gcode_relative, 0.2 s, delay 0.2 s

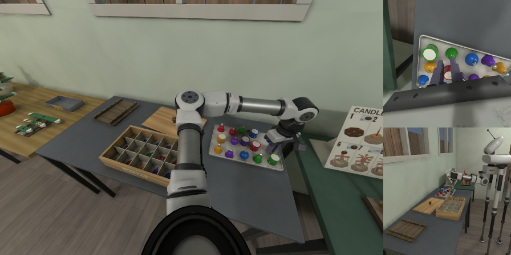R 617 -322 111, 1 1 -100, -31 95 0, 16. Base. Camera 251 6 582, 71 5 -70, 8 -100 0

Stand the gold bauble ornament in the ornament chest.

G91 G1 X25.2 Y-18.4 Z-8.8 A0.1 B0.1 C4.9 S21.9
